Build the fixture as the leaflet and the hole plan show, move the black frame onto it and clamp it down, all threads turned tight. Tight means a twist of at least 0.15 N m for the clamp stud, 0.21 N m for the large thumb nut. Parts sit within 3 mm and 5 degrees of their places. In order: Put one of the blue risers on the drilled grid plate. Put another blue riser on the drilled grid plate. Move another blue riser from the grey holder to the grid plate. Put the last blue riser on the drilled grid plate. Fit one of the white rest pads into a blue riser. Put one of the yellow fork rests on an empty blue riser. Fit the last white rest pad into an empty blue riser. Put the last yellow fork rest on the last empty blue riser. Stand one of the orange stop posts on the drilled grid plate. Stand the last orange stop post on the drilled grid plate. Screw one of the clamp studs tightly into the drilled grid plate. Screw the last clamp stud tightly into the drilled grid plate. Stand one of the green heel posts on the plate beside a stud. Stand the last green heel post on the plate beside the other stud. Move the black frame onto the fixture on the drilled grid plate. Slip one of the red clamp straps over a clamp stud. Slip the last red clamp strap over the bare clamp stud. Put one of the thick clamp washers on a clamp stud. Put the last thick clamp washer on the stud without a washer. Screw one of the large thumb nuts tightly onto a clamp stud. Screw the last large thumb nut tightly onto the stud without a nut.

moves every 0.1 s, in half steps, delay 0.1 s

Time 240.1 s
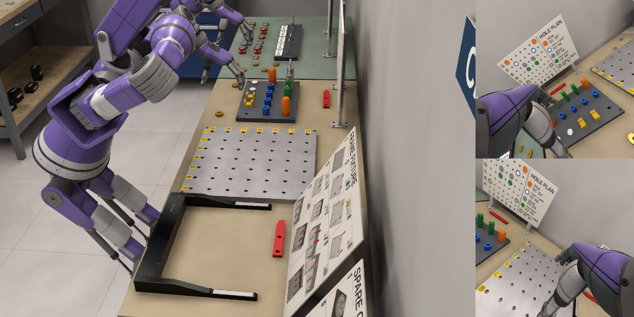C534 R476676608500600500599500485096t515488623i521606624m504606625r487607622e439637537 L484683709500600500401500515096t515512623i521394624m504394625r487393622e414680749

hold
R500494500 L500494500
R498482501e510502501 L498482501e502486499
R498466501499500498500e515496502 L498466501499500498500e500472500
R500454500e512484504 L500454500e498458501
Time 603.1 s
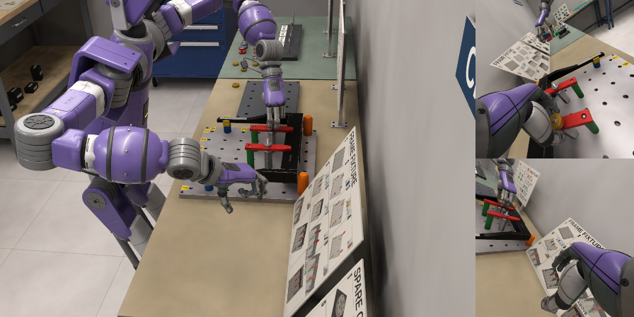C534 R490696490515598508588483545062t515508624i523585625m506585626r490541566e391639473 L513711606500600501484500599035t515478624i524428626m506428625r490460566e485629690

L497500499500456500500e497480495
L496500498498452501500e494526520
L500500500498448501500e492560533
L503498501500446500500e495568526
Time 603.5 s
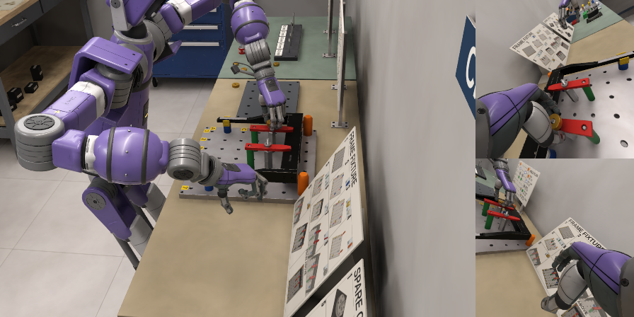C534 R490696490515598508588483545062t515508624i523585625m506585626r490541566e391640473 L512711606499600500452500588035t515478624i524428626m506428625r490460566e484626690

L503500501502438499500
L502500499502416499500
L501500497499402498500
L501500497499394498500
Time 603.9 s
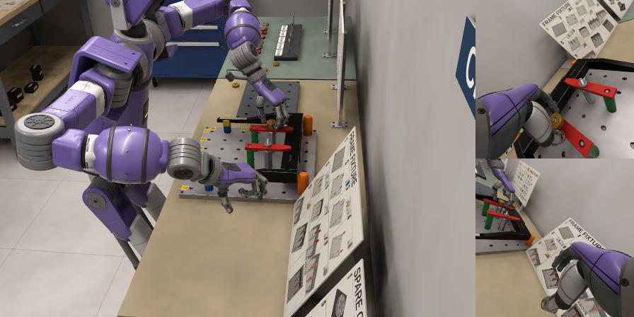C534 R490696490515598508588483545062t515508624i523585625m506585626r490541566e391639473 L512711606499600500413499550035t515478624i524428626m506428625r490460566e485638692

L500500500502396499500e552518412
L499500498502394499500e551506396
L499502498502394499500e542508397
L499502498503396501500e533494400
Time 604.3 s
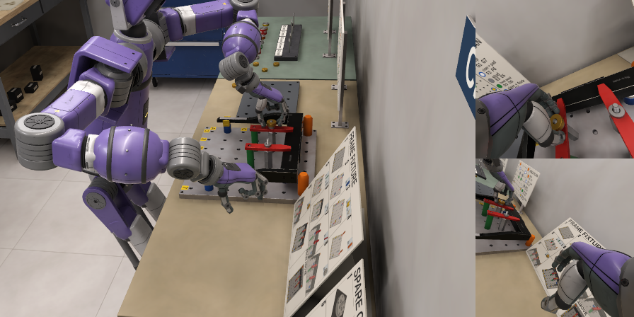C534 R491696490515599508588483545062t515508624i523585625m506585626r490541566e391639473 L513710606500600499403500474035t515478624i524428626m506428625r490460566e495642675

L499500498503410501500e523472411
L499500498503454501500
L498500501
L499500503501498502500
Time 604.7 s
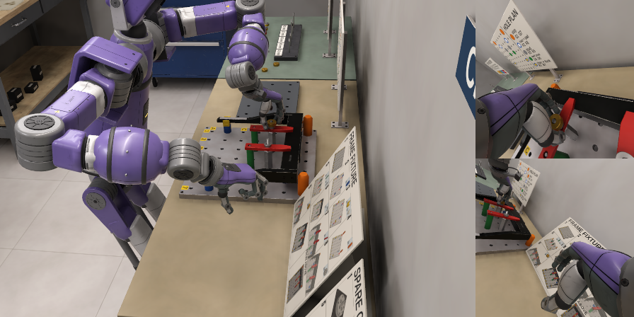C534 R491696490515599508588483545062t515508624i523585625m506585626r490541566e391639473 L513711606501600500428500430035t515478624i524428626m506428625r490460566e500640659

hold
hold
hold
Lt500498500i500502500m500501500
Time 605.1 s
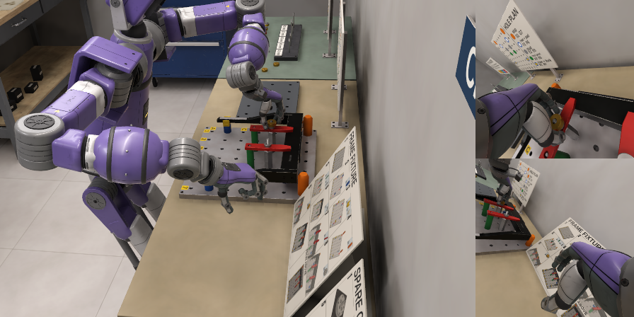C534 R490696490515598508588483545062t515508624i523585625m506585626r490541566e391639473 L513711606500600500429500430035t515478624i524428626m506428625r490460566e500640659

Lt500495500i500506500m500504500
L500500500500502500500
Lt500496500i500506500m500504500
L500500500500506500500t500501500i500506500m500504500
L500500500500518500500i500501500m500504500
